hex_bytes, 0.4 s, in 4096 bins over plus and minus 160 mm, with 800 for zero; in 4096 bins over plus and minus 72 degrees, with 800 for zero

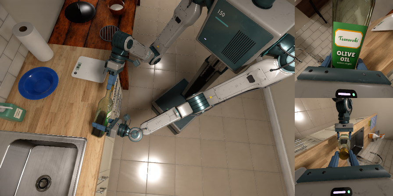R -122 661 326, -28 69 -67, -18 -72 -67, 31. L -195 807 189, -94 5 33, 26 70 66, 62. Camera 934, 7 92 38, 100 -8 0

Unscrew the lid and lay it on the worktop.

8018077C780480044EFFF800800800800800800877
